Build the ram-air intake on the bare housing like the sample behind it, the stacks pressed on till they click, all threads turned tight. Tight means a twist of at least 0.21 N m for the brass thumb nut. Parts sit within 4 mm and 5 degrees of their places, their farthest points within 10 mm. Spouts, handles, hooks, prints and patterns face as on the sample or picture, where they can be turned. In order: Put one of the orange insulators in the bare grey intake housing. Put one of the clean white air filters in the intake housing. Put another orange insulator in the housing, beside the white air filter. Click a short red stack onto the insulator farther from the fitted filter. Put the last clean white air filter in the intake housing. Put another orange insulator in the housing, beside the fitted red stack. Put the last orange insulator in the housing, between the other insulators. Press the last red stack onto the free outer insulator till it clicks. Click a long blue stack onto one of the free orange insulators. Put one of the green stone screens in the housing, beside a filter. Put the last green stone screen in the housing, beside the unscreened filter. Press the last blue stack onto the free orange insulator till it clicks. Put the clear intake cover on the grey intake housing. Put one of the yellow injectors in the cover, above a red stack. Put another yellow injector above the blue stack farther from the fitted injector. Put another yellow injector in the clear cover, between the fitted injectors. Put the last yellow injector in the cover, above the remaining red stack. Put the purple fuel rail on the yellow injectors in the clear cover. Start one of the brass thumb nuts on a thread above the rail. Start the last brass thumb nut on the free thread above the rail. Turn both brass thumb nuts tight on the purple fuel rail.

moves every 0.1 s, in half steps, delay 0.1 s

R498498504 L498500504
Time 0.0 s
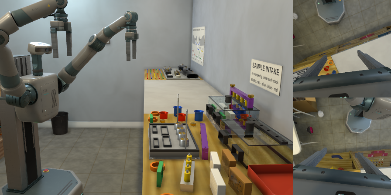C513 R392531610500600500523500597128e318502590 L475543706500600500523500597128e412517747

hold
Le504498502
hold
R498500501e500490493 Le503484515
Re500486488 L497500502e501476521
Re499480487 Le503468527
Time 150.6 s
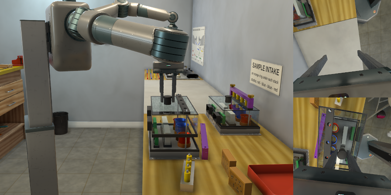C513 R522575545501600501400501501037e514509460 L542543717500600500400500507128e457461719

hold
hold
hold
hold
R497510499
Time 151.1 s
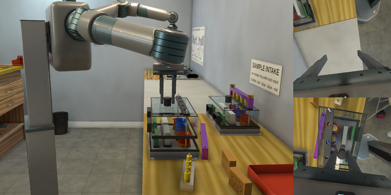C513 R522576545501600501400501501037e514510460 L542543717500600500400500507128e457461719

R498526501
R497544499
R497552499
R497546499e501516509
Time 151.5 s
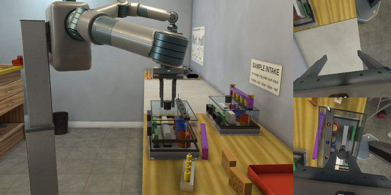C513 R522581545501600501400501500037e514512460 L542543717500600500400500507128e457461719

R497536499
R497526502
R498520501
hold
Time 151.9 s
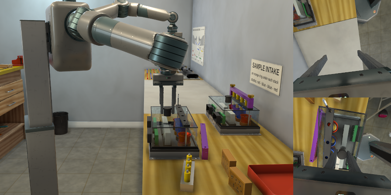C513 R522588545501600501400501501037e513514460 L542543717500600500400500507128e457461719

R498504501
hold
hold
R498494501
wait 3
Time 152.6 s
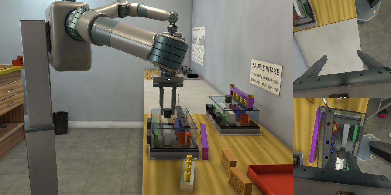C513 R522589545500600501400500501037e513515460 L542543717500600500400500507128e457461719

R497498499500500500515
hold
hold
hold
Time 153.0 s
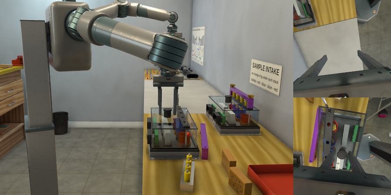C513 R522589545500600501400500501052e513514460 L542543717500600500400500507128e457461719

hold
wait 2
R497498499499500498500
hold
hold
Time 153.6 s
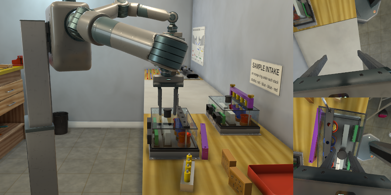C513 R522589545500600501400500501052e513514460 L542543717500600500400500507128e457461719

hold
R497484499500500500491
R496464498
R490436480
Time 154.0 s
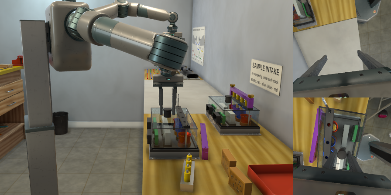C513 R522588545501600501400501500043e513514460 L542543717500600500400500507128e457461719

R484420456
R473438413
R465470375
R462502348
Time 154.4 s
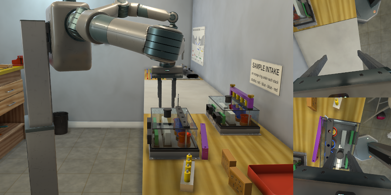C513 R519578537501600501400501501043e509508454 L542543717500600500400500507128e457461719

R468516335
R477524332
R488526329
R501526331e370412450
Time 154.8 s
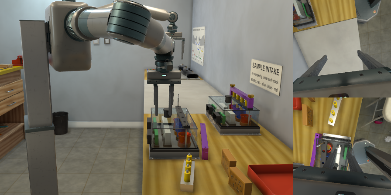C513 R515581511500600501400500501043e485494436 L541543717500600500400500507128e457461719

R510526330e388430467
R521528332
R531532333
R540536336497500499500
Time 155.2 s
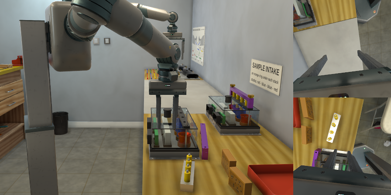C513 R517586484500600501400500501043e465481429 L542543717500600500400500507128e457461719

R549540340
R556548350
R556554364e517522501
R544554398e525528503
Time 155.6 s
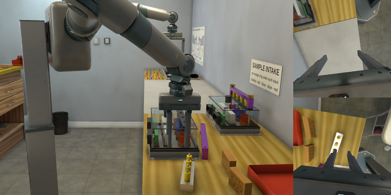C513 R525593459499600501400499501043e461477428 L542543717500600500400500507128e457461719

R529548434
R516532469
hold
hold
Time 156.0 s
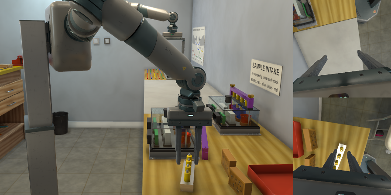C513 R530600448500600501400500501043e464481429 L542543717500600500400500507128e457461719

hold
hold
hold
R498512501499500498495
R499526503
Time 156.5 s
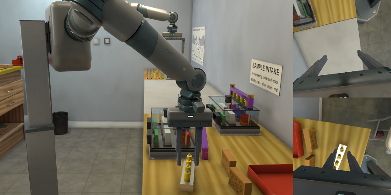C513 R530601448500600500400500501043e465481429 L542543717500600500400500507128e457461719

R499544503
R501554502500500500500
R498554501
R498548501
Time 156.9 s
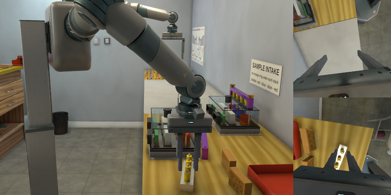C513 R530607448500600500400500501038e468483429 L542543717500600500400500507128e457461719

R497530499
hold
hold
hold
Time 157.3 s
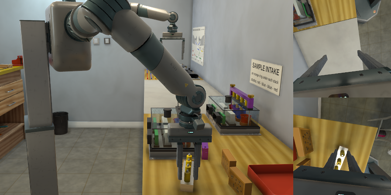C513 R531613448500600500400500501038e471486430 L542543717500600500400500507128e457461719

hold
hold
R498498501500500500462
hold
hold
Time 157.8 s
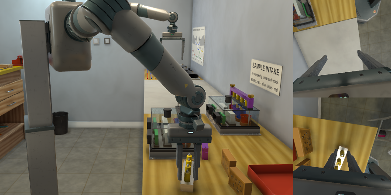C513 R531613448500600500400500501030e471486430 L542543717500600500400500507128e457461719

hold
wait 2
R498482501
R497464502
R498436504
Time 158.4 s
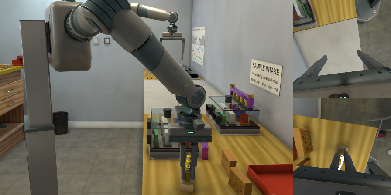C513 R531612448500600500400500501017e471486430 L542543717500600500400500507128e457461719

R497412509
R500382526
R500360548e450468489
R504354576
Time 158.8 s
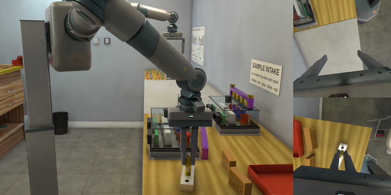C513 R531598450500600500400500501017e466481429 L542543717500600500400500507128e457461719

R506360601
R509374625
R510388641
R511404654
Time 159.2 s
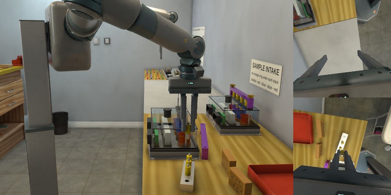C513 R532577466501600500400501501017e461478428 L542543717500600500400500507128e457461719

R511418662
R512428666
R512440671
R513464672
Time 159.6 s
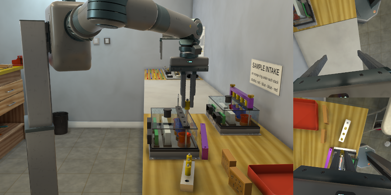C513 R535564491500600500400500501017e472484431 L542543717500600500400500507128e457461719

R512496666
R508550631
R506594587
R499604546
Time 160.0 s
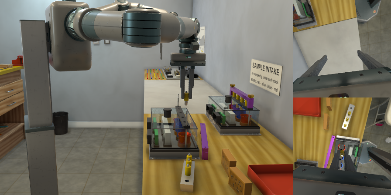C513 R538565516500600499400500501017e493497441 L542543717500600500400500507128e457461719

R496588519e520526516
R496554505
hold
hold
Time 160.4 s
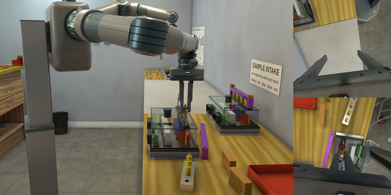C513 R538578519500600500400500501017e498502444 L542543717500600500400500507128e457461719

hold
hold
hold
R497506502
R497516502
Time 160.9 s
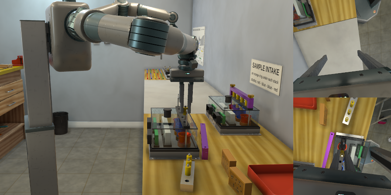C513 R538579519500600500400500501017e498502444 L542543717500600500400500507128e457461719

R497526502
R497530502
R497534502
R498536501
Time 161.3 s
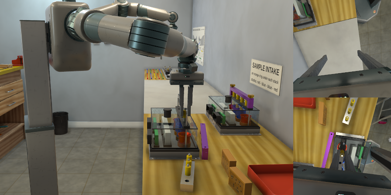C513 R538583519500600500400500501017e498503445 L542543717500600500400500507128e457461719

R497542502
R497544502
R498536501
R498524501
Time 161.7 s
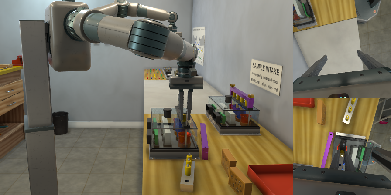C513 R538587519501600500400501501017e499505445 L541543717500600500400500507128e457461719

R498512501
R498500501
R498498501
hold
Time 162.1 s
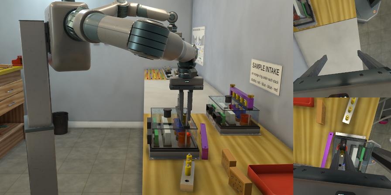C513 R538587519500600500400500501017e499505445 L541543717500600500400500507128e457462719

hold
hold
hold
hold
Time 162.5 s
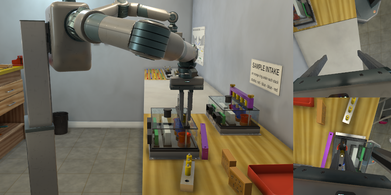C513 R538587519500600500400500500017e499505445 L542543717500600500400500507128e457461719

R497498502502500499515
hold
hold
hold
